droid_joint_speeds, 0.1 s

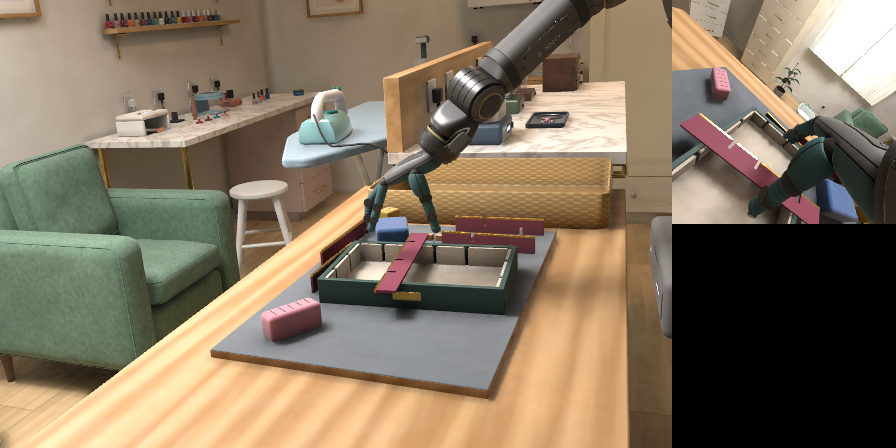R joints 31 24 48 114 124 -18 -122, 526 110 104, 0 14 -99, 100 3 1, 81, tips 13 -10 103, 17 87 105, 4 90 105. Torso joints 523. Base. Camera 253 1054 409, 36 -89 -29, -93 -35 -8

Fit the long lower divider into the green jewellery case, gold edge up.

[0.22, 0.22, 0.29, -0.19, 0.30, -0.31, -0.40, 0.00, -0.004, 0.069, 0.006, -0.002, -0.042, 0.009, 0.001, -0.031, 0.003, 0.000, 0.000, 0.000, 0.00]
